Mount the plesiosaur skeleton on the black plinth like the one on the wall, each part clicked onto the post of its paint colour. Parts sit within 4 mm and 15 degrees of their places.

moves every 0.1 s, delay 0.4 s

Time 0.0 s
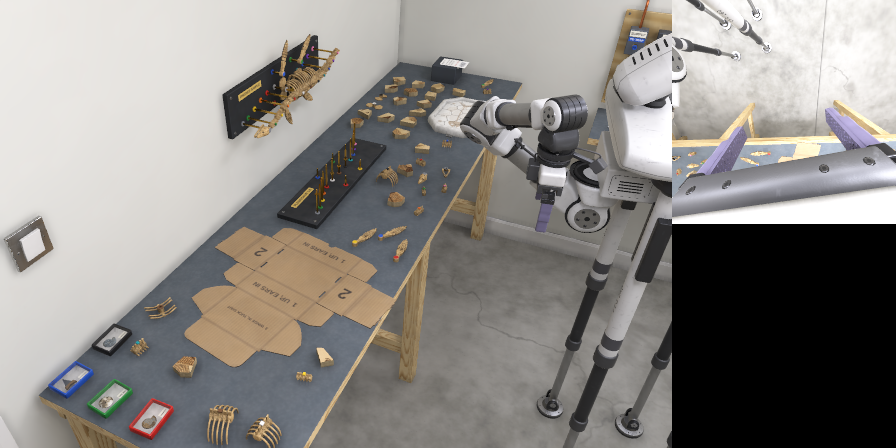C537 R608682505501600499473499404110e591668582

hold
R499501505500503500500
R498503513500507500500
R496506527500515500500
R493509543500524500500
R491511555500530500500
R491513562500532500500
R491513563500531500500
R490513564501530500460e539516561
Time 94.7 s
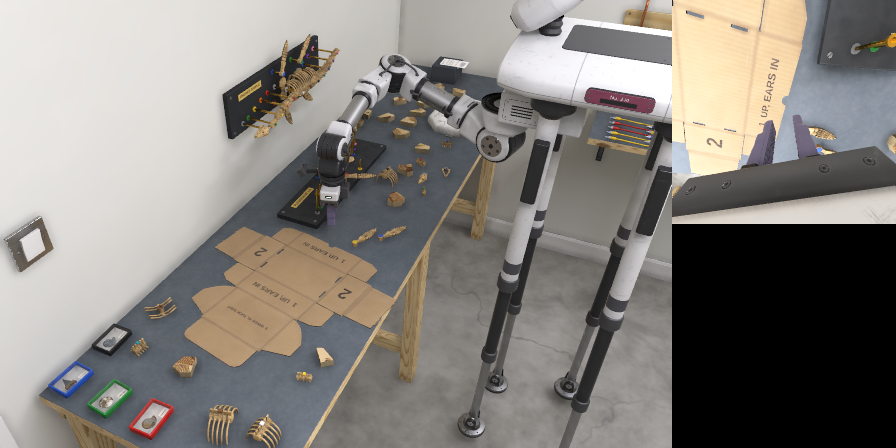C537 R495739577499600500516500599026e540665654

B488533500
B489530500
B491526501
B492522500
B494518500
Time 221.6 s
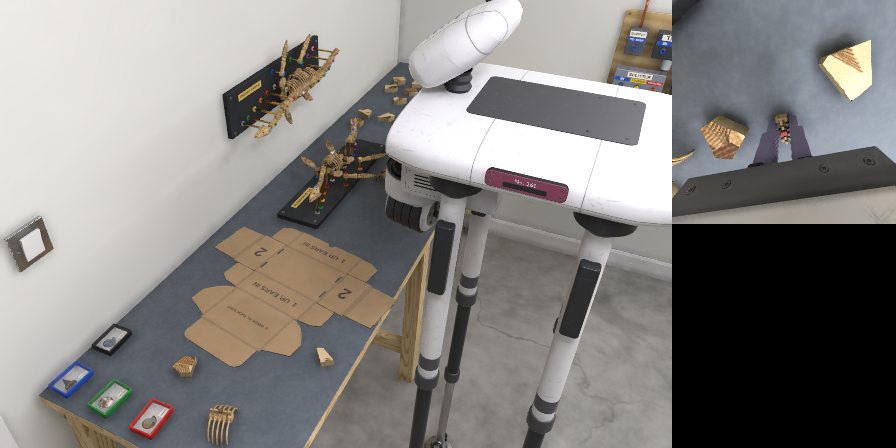C537 R573763694499600500570500571015e592699606

R500475500
R500476500
R500485500
hold
hold
hold
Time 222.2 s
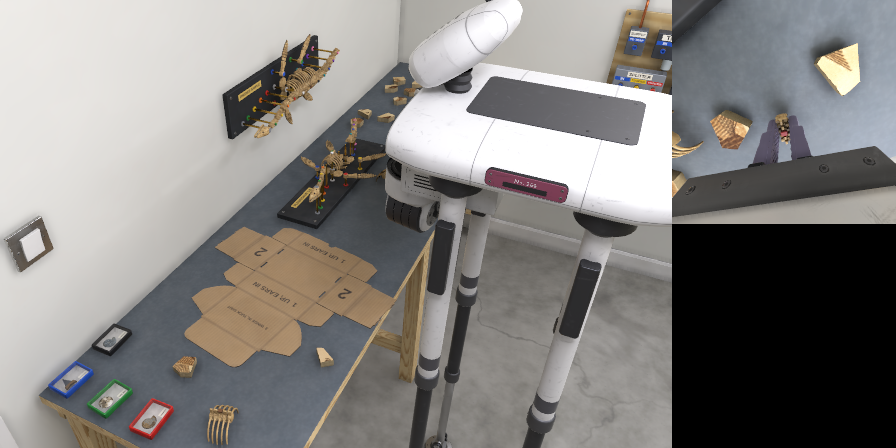C537 R573757694499600500570500571015e592696606

R499493500
R496485498500502500500
R484477492500507500500
R471476484500512500500
R457477477500517500500
R450479473500521500500
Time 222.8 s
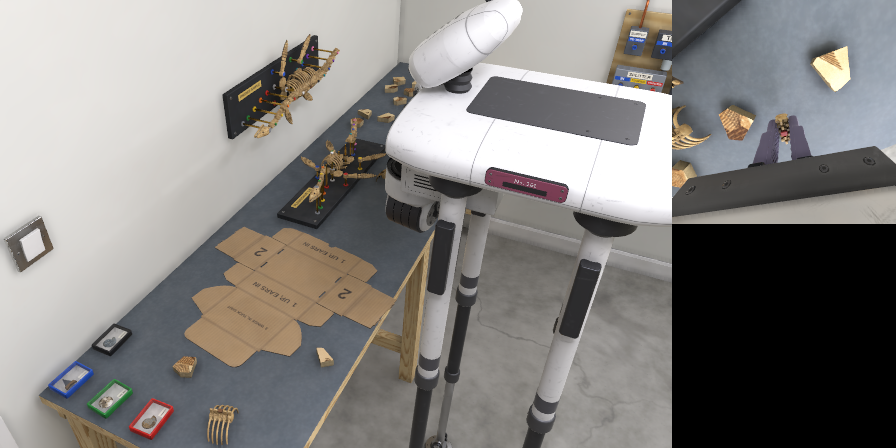C537 R573753694499600500570500571015e592693606

R445482471500523500500e500494499
R444483471500523501500
R444484470499523501500
R445484470499524501500
R444485471499524500500
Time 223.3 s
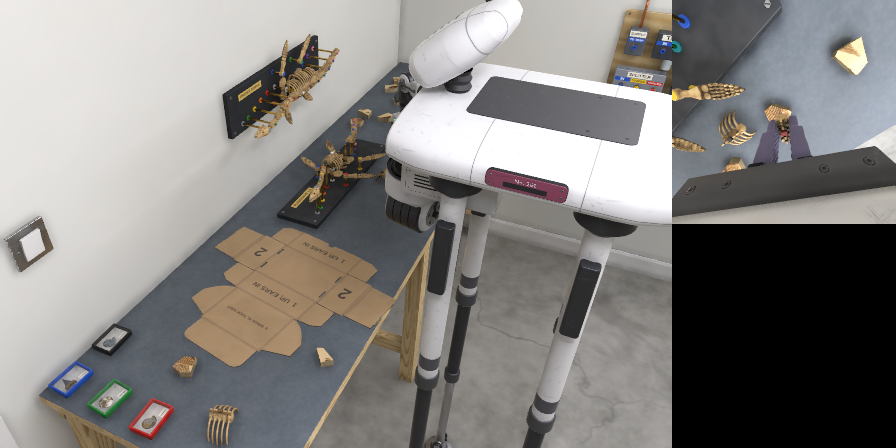C537 R559742687500600501582500557015e595687604

R444486471500524500500
R444487470500523500500
R444488470500524500500
R445491471500524500500
R447496472500522501500
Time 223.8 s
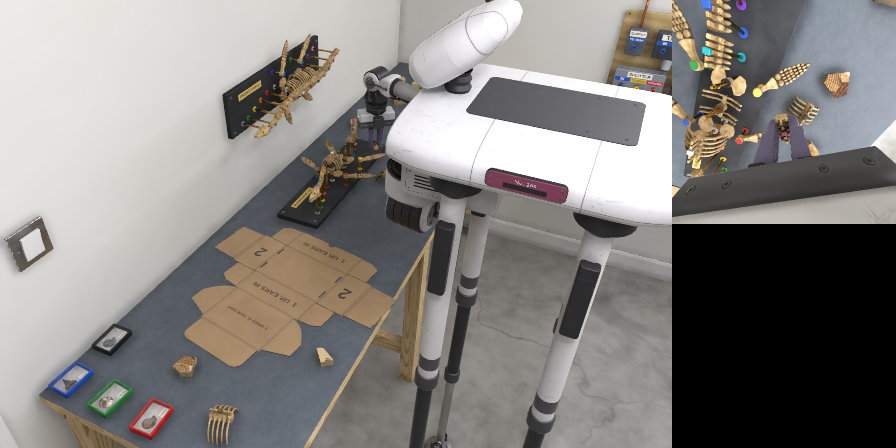C537 R531734673499600500598501519015e590683607

R458505478500517501500
R471514485499513500500
R485519492499507500500
R494518497
R500512500
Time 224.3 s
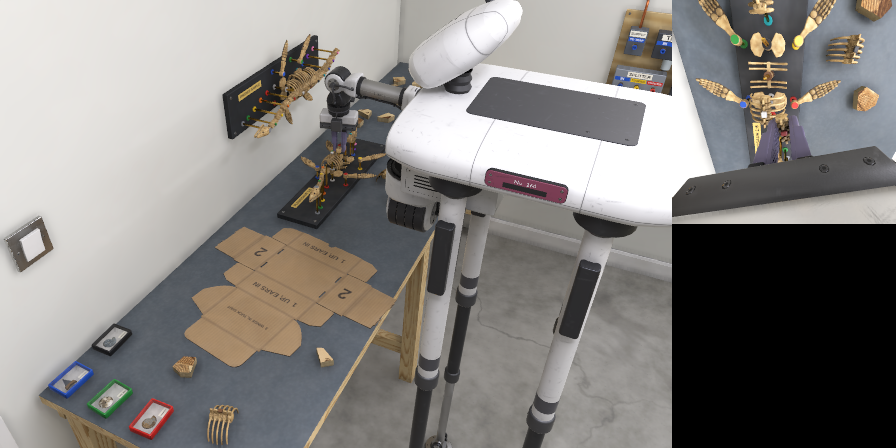C537 R499728657500600501597500474015e577678612

hold
hold
hold
R500502500
R500504500
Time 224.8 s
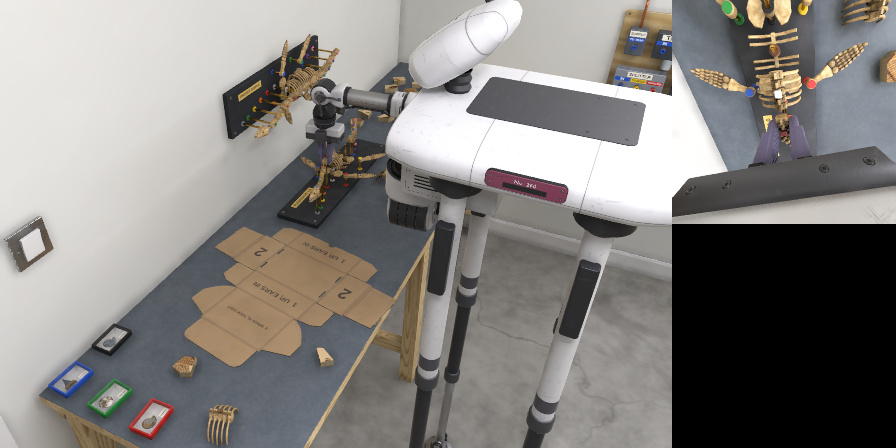C537 R491735653500600500593500463015e572681615

R500506499
R500507499
R501505500501499500500
R500503500
R500501500500500500500
hold
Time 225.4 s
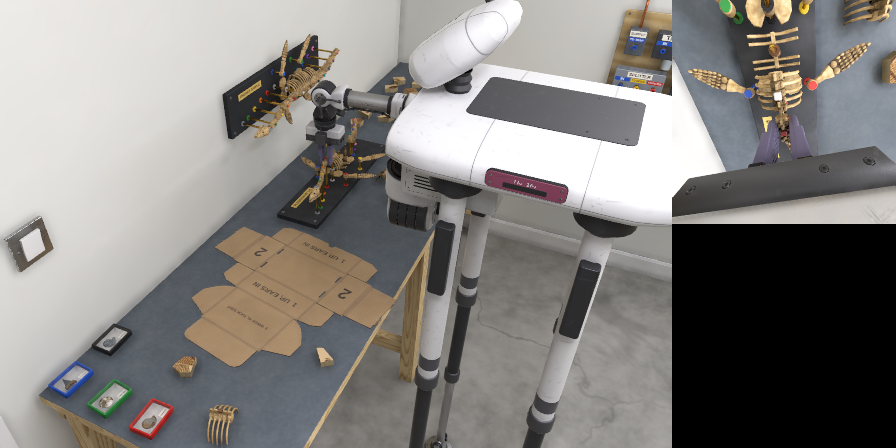C537 R491737653500600500593500463015e573682615

hold
R500505500
R500510500
R500514500
R500519500
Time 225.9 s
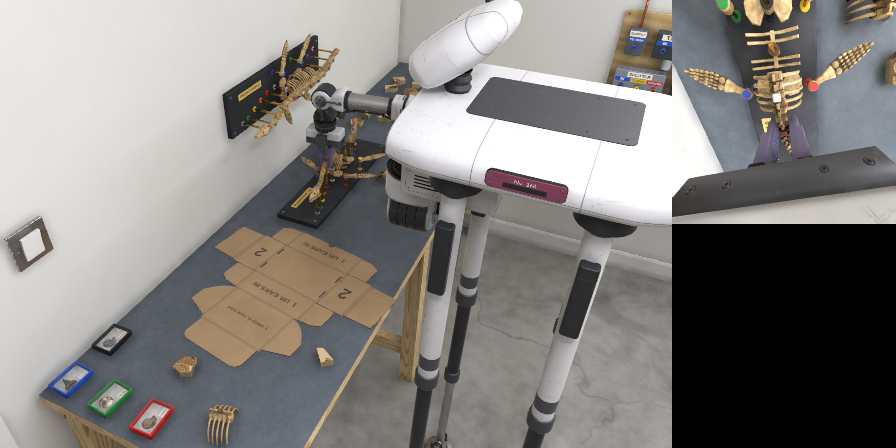C537 R491738653500600500593500464015e573682615

R500520500
R500519500
R500512500
R500505500
R500501500
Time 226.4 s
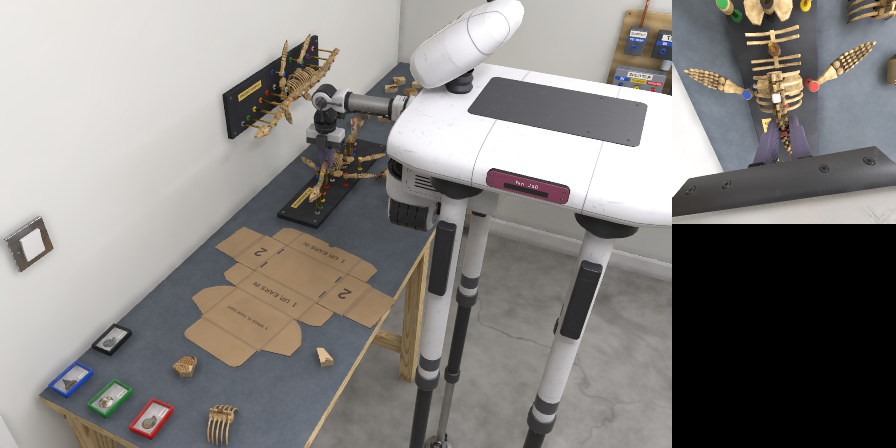C537 R491739653499600501593501464015e573683615

R500499500
hold
hold
hold
hold
